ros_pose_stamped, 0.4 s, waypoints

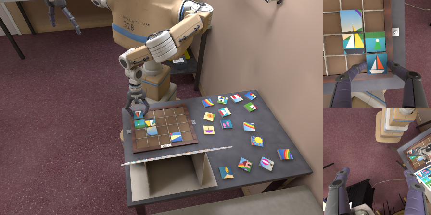R 351 -211 434, 0 0 -100, 0 100 0, 126, tips 0 -74 146, 0 74 147. L 354 113 37, 21 11 -97, 60 -80 4, 45, tips 0 31 146, 0 -31 147. Base. Camera 893 550 860, -58 -32 -75, -47 88 -1
right_pose: {position: {x: 0.3515, y: -0.2111, z: 0.4340}, orientation: {x: 0.000, y: -1.000, z: -0.001, w: 0.001}}
right_gripper: {position: 0.1261}
right_thumb: {thumb_x: 0.0000, thumb_y: -0.0744, thumb_z: 0.1461}
right_index: {index_x: 0.0000, index_y: 0.0736, index_z: 0.1467}
left_pose: {position: {x: 0.3538, y: 0.1129, z: 0.0367}, orientation: {x: -0.941, y: -0.315, z: -0.119, w: 0.020}}
left_gripper: {position: 0.0451}
left_thumb: {thumb_x: 0.0000, thumb_y: 0.0306, thumb_z: 0.1460}
left_index: {index_x: 0.0000, index_y: -0.0311, index_z: 0.1465}
base: {forward: 0.0000, left: 0.0000, turn_left: 0.000}

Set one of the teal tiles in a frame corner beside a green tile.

right_pose: {position: {x: 0.3516, y: -0.2110, z: 0.4340}, orientation: {x: 0.000, y: -1.000, z: -0.001, w: 0.000}}
left_pose: {position: {x: 0.3537, y: 0.1122, z: 0.0287}, orientation: {x: -0.942, y: -0.312, z: -0.120, w: 0.020}}
left_gripper: {position: 0.0304}
left_thumb: {thumb_x: 0.0000, thumb_y: 0.0181, thumb_z: 0.1430}
left_index: {index_x: 0.0000, index_y: -0.0141, index_z: 0.1425}
base: {forward: -0.0001, left: 0.0003, turn_left: 0.000}
